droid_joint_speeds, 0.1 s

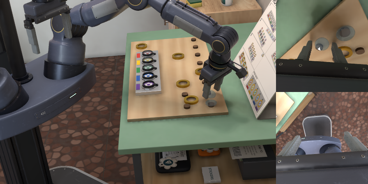R joints 79 -35 84 97 14 89 3, 336 -101 1133, 0 0 -100, 0 -100 0, 110. L joints 3 65 -12 44 -19 85 -12, 592 321 836, -29 14 -95, -18 -98 -9, 48. Torso joints 487. Camera 1263 -812 1583, -58 65 -49, 78 62 -9

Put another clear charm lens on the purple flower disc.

[0.00, 0.00, 0.00, 0.00, 0.00, 0.00, 0.00, 0.00, 0.01, -0.01, 0.00, 0.06, 0.00, -0.05, 0.01, 0.70, 0.000]
